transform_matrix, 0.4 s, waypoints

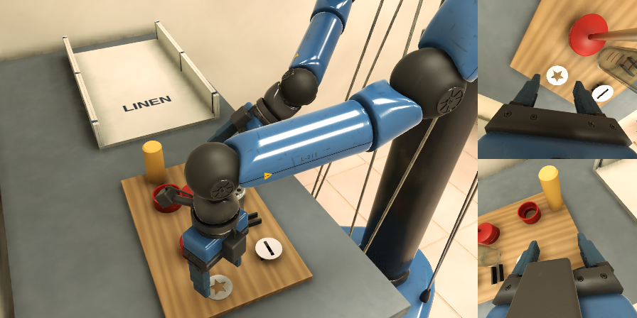R 419 -118 65, 73 -21 -65, -28 -96 0, 78. L 551 148 59, 0 0 -100, -93 -36 0, 66. Base. Camera 715 517 642, -37 -67 -65, -88 48 1
right matrix: 0.629 -0.277 0.726 0.419 -0.182 -0.961 -0.209 -0.118 0.756 -0.001 -0.655 0.065; gripper: 0.078
left matrix: 0.364 -0.931 -0.002 0.551 -0.931 -0.364 -0.004 0.148 0.003 0.004 -1.000 0.059; gripper: 0.066
base: 0.000 0.000 0.000

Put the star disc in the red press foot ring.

right matrix: 0.633 -0.277 0.723 0.420 -0.183 -0.961 -0.208 -0.117 0.753 -0.001 -0.659 0.065
left matrix: 0.364 -0.931 -0.001 0.552 -0.931 -0.364 -0.005 0.148 0.004 0.003 -1.000 0.023
base: -0.001 -0.001 0.000
